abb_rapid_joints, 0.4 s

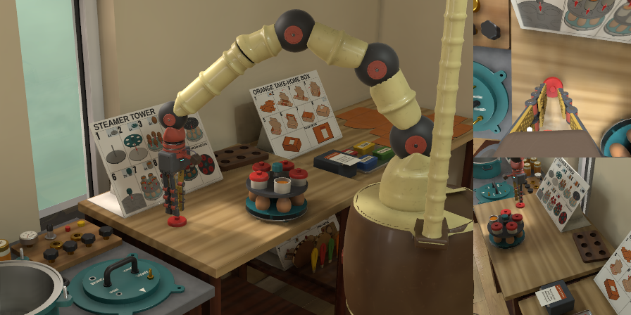R joints -4 30 29 74 0 48 24, 690 53 55, -1 0 -100, -34 -94 0, 25. Torso joints 226. Base. Camera 76 1824 928, 22 -91 -36, -97 -24 0
MoveAbsJ [-4.4,29.7,28.5,73.9,0.2,47.9,24.4], vmax, fine, tool0;
g_MoveTo 24.6;
Set_torso [225.9];
Set_base [0.0,0.0,0.0];

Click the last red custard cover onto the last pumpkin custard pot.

MoveAbsJ [-4.4,30.5,29.0,73.8,0.3,46.7,24.2], vmax, fine, tool0;
Set_base [0.0,-0.1,0.0];
